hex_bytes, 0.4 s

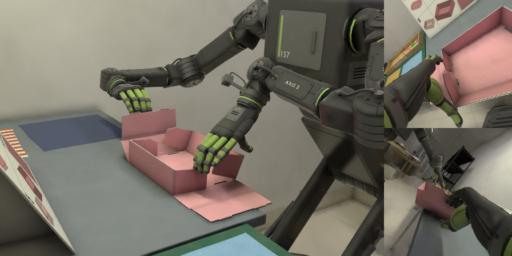R -127 358 1183, 34 73 -58, 38 -68 -63, 47, tips 15 15 124, 21 78 125, 4 78 126, -13 79 122, -27 81 110. L 88 384 937, 2 100 2, 75 -3 65, 96, tips 15 36 107, 21 -130 107, 4 -130 108, -12 -131 104, -31 -125 83. Base. Camera 438, 1 31 95, 100 -3 0

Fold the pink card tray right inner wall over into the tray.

80080080080080080082280080080080080080080080080080080080080080080081D7F58448BB80B794000800800800800800800800800800800800800800800800800800800
